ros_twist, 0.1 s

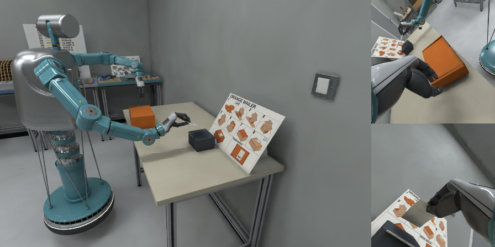R 685 -432 944, 96 5 -28, 28 1 96, 0, tips 15 39 124, 20 49 125, 4 51 125. L 522 157 944, -1 13 -99, -14 98 13, 25, tips 15 -27 125, 21 -66 125, 4 -67 125. Base. Camera 342 -1381 1366, 31 87 -40, 94 -33 1

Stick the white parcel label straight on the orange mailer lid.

right_twist: {linear: {x: -0.012, y: 0.026, z: 0.002}, angular: {x: 0.00, y: 0.00, z: 0.00}}
right_gripper: {position: 0.000}
right_thumb: {thumb_x: 0.000, thumb_y: 0.000, thumb_z: 0.000}
right_index: {index_x: 0.000, index_y: 0.000, index_z: 0.000}
right_middle: {middle_x: 0.000, middle_y: 0.000, middle_z: 0.000}
left_twist: {linear: {x: 0.000, y: 0.000, z: 0.000}, angular: {x: 0.00, y: 0.00, z: 0.00}}
left_gripper: {position: 0.025}
left_thumb: {thumb_x: 0.000, thumb_y: 0.000, thumb_z: 0.000}
left_index: {index_x: 0.000, index_y: 0.000, index_z: 0.000}
left_middle: {middle_x: 0.000, middle_y: 0.000, middle_z: 0.000}
cmd_vel: {linear: {x: 0.000, y: 0.000}, angular: {z: 0.00}}
